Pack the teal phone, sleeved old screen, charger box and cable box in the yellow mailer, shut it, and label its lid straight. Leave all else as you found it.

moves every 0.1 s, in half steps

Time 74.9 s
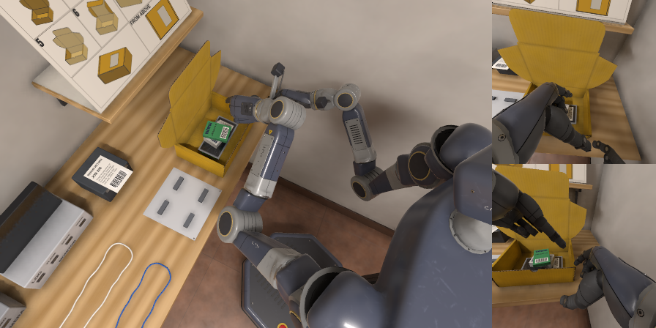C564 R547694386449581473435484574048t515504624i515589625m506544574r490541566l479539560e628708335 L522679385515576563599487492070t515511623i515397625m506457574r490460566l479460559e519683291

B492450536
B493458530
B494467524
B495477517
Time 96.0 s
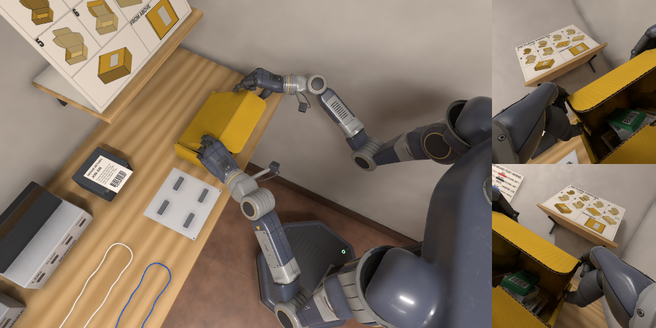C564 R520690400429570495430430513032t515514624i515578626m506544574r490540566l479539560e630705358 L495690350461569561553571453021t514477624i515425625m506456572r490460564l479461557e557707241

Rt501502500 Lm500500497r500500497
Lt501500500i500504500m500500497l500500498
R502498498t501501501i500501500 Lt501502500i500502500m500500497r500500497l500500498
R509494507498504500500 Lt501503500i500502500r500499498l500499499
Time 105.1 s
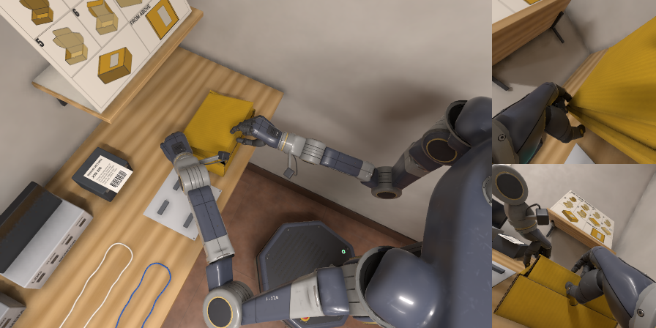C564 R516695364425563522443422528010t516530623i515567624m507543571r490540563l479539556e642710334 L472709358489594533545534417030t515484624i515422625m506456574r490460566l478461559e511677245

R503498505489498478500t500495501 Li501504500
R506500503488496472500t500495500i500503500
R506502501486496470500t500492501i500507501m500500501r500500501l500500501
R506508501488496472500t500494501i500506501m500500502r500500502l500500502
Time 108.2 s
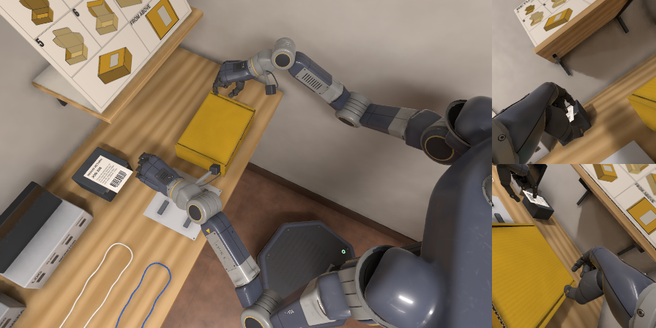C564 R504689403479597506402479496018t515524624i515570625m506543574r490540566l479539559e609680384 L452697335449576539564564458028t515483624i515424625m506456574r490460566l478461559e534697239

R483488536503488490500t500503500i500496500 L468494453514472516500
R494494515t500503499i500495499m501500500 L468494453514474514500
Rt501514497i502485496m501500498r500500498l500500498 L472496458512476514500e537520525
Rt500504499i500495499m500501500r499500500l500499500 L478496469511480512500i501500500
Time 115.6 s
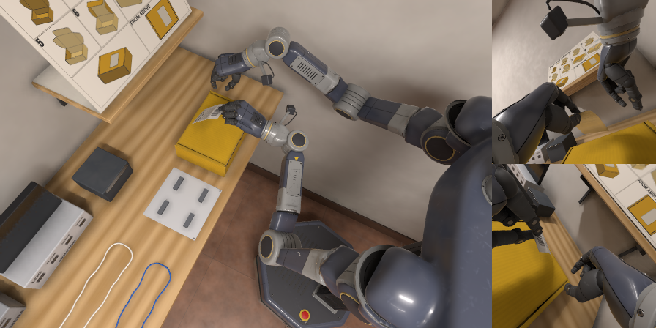C564 R503688406481598506402482492013t515527624i515566625m507543574r490540566l479539559e605674387 L505679378419547536547588490000t515461623i518451625m506455563r490457556l478458551e546699279

L538498533
L518500515
Lt504489496
hold
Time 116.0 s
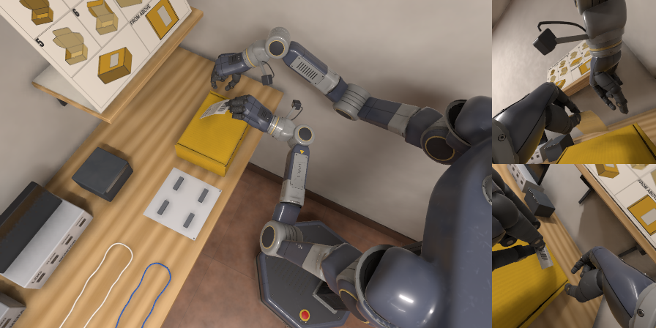C564 R503688406481598506402482492013t515527624i515566625m507543574r490540566l478539559e605674387 L509679381419547536547588490000t515461623i518451625m506455563r490457556l478458551e547697284

hold
hold
hold
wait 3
L502506502500496500500
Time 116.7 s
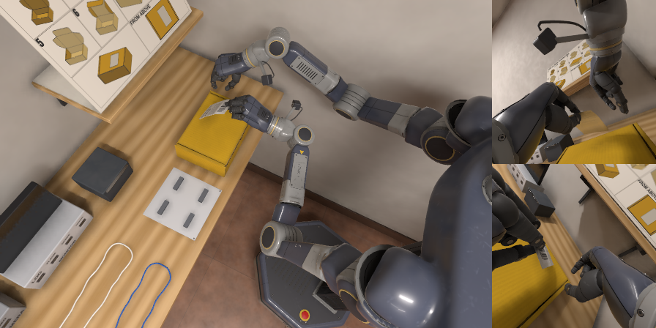C564 R503688406481598506402482492013t515527624i515566625m507543574r490540566l478539559e605674387 L508680381419547536547588490000t516461623i518451625m506455563r490457556l478458551e547697284

L503514508500492500500
L505522509
L506526503500496500500
L511528495
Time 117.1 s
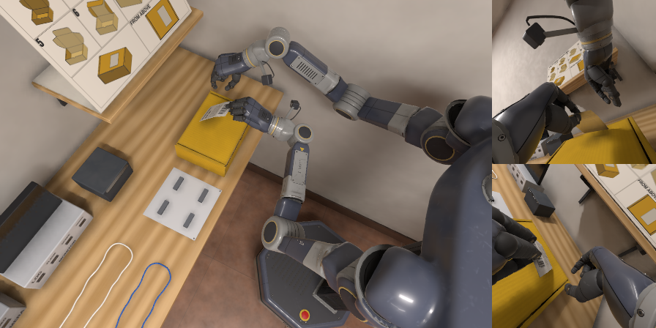C564 R503688406481598506402482492013t515527624i515566625m507543574r490540566l478539559e605674387 L509685383418547532547588492000t516461623i518451625m506455563r490457556l478458551e548696287

R501498496500498500500 L513524492
R500498498501494496500 L516522490
R500498500501488494500 L515522492
R498496500500478488500 L513524492
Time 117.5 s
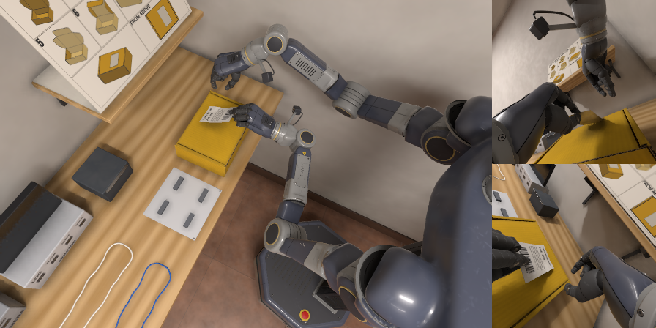C564 R503688406484599505402485485013t515527624i515566625m507543574r490540566l479539559e604672387 L513691381418547532547588492000t516461623i518451625m506455563r490457556l478458551e550697286

R498498500500470484500 L513524492
R496496499502466484500 L511524493
R496496497502468484500 L509524493t505489496
R498496498500476488500 L507520495
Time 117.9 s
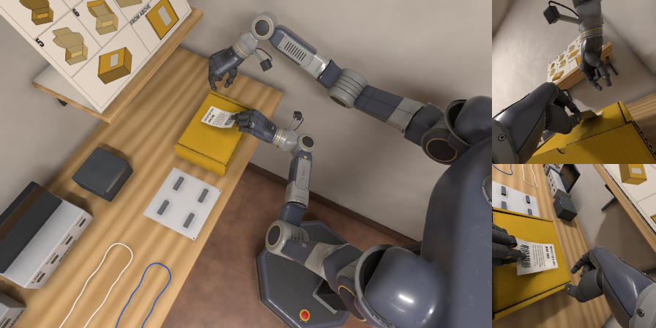C564 R502688407496600503408497462013t515527624i515566625m507543574r490540566l479539559e596660388 L515696380418547532547588492000t516461623i518451625m506455563r490457556l478458551e551699284

R500496498499484492500 L505512497
R502496498501492496500 L503506496
hold
hold
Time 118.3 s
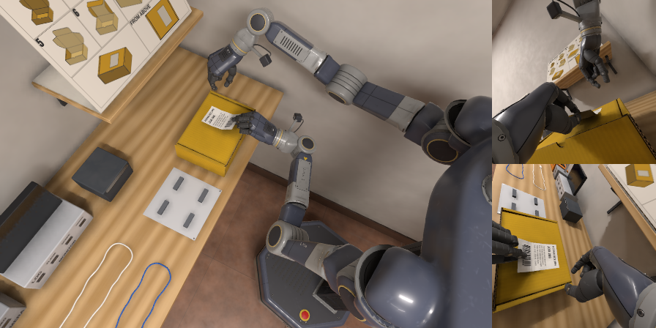C564 R502687407498600503410500457013t515527624i515566625m507543574r490540566l479539559e592655387 L515698380418547532547588492000t516461623i518451625m506455563r490457556l478458551e552699284

hold
R498502488
R491506475
R484510455 L499498496500498500500
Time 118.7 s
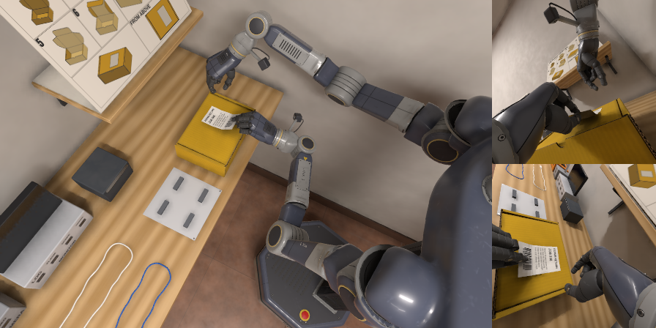C564 R501689403498600503410500457013t515527624i515566625m507543574r490540566l479539559e592656386 L515698380418547532547588492000t516461623i518451625m506455563r490457556l478458551e552699284

R478514440 L497498494
R473516434e488514482 L497498494500498500500
R475516436e486510484 L497498494
R483512451 L499498496502498500500
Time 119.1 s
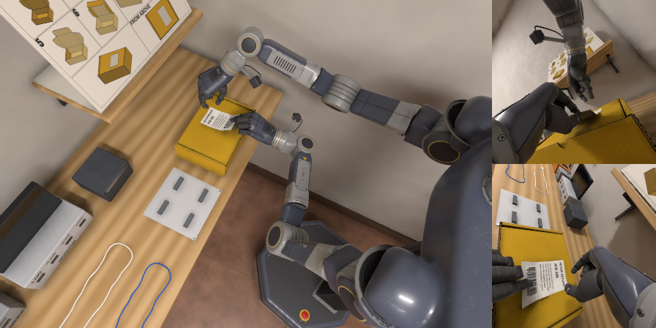C564 R495692390498600503410500457013t515527624i515566625m507543574r490540566l479539559e590660383 L514698379417547531548588493000t516461623i518451625m506455563r490457556l478458551e552699284

R490508468 L499500496
R496502485 L500498498500498500500
R499500494500498500500
hold
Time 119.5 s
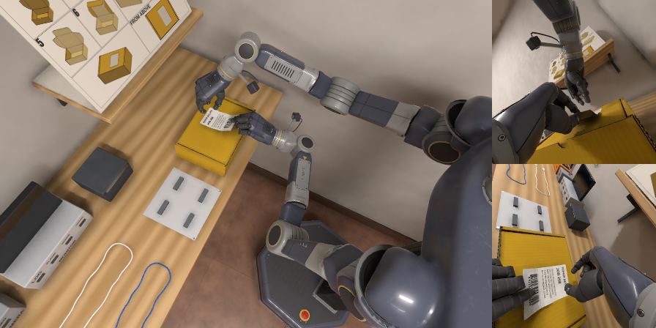C564 R494693387498600503410500457013t515527624i515566625m507543574r490540566l478539559e589661381 L514698379417547530548588494000t516461623i518451625m506455563r490457556l478458551e552699284

hold
R503510496
R505524497
R505534497
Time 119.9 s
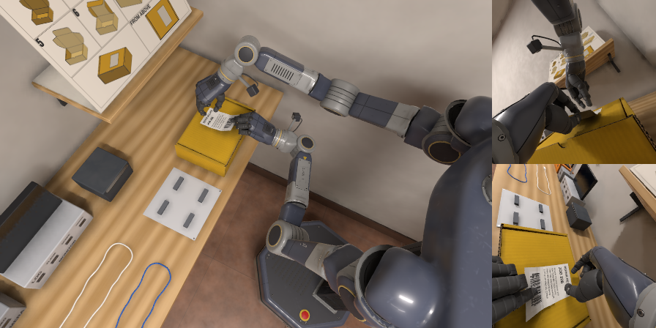C564 R494697387498600503410500457013t515527624i515566625m507543574r490540566l479539559e590663381 L514698379417547530548588494000t516461623i518451625m506455563r490457556l478458551e552699284

R502536498
R503530496
R503518496
R504512499
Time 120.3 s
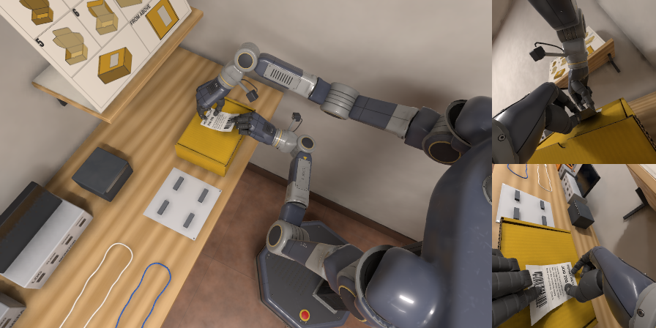C564 R494701387497600503410499456013t515527624i515565625m507543574r490540566l479539559e590665380 L514697379417547530548588494000t517461623i518451625m506455563r490457556l478458551e552699284

R502512498 L500500498t504492498i501509497
R502512498i500502501 Lt501497499i500503499
Lt500501500i500499500
Ri500503501 Lt500502500i500498500
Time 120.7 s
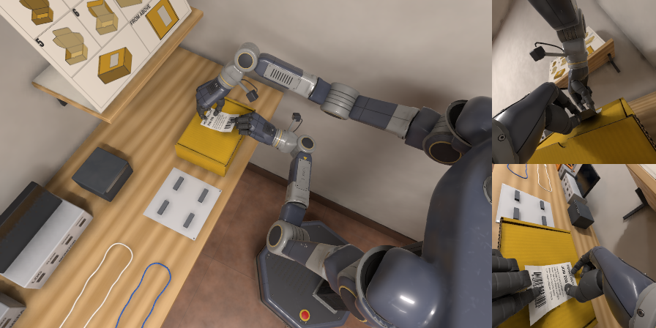C564 R494701387497600503410499456013t515527624i515565625m507543574r490540566l479539559e590665380 L514698379417547530548588494000t516464624i518452625m506455563r490457556l478458551e552699284

Lt500502500i499494501
Lt500503500i499490502
Ri500504501 Lt500509500i498482500m500501505r500500503l500502504
Lt499511500i498485500m500501506r500501504l500501503
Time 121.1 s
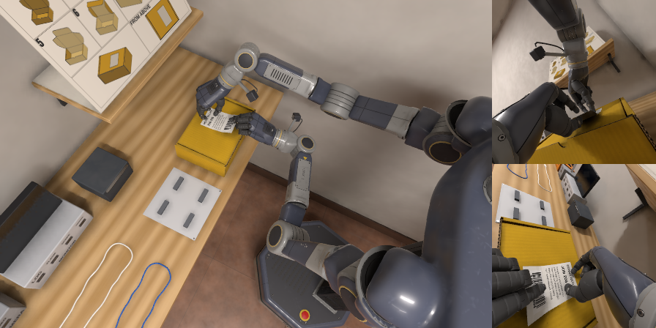C564 R494701387497600503410499457013t515527624i515565625m507543574r490540566l479539559e590665380 L514698379417547530548588494006t516470624i517441626m506456566r490458558l478459553e552699284

Ri500505501 Lt499510500m500500507r500502507l501502505
Lt499507500r500501504l500500503
Ri499505501 Li499499500m500499503r500499503l500500503
Li499500500m500500502r500500502l500500502
Ri499506501 Lt500502501m500500502r500500502
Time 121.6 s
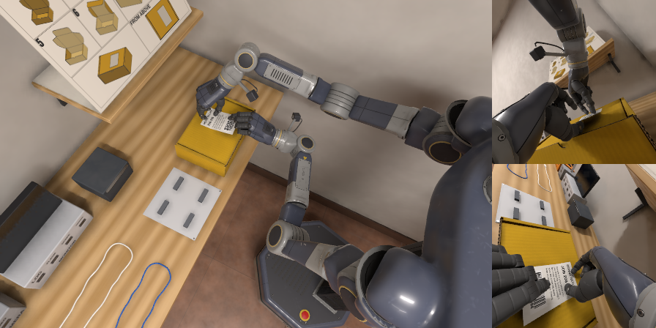C564 R494701387497600503410499457013t515527624i515565625m507543574r490540566l479539559e590665380 L514697379417547530548588494016t515477624i515435625m506456572r490458563l478460557e552699284

Lt500501501m500500502l501500501
Lm500500502r500500501l501500501
Ri499506501 Lt500500501r500501501
Lm500501501l500501501
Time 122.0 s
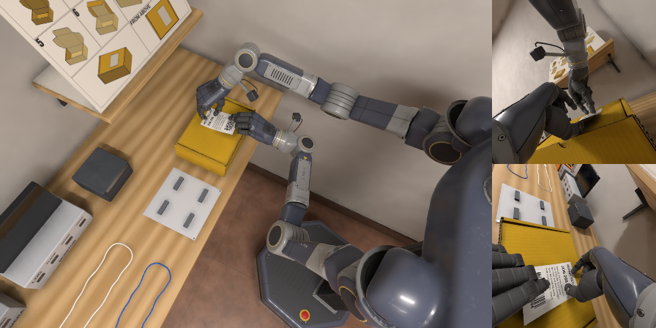C564 R494701387497600503410499456013t515527624i515566625m507543574r490540566l479539559e590665380 L514697379417547530548588494016t515477625i515435625m507456574r490459565l479460559e552699284

Ri499507501 Lt500499500r500501501
hold
L500500498t500499500
L505500495t500499500l501500500
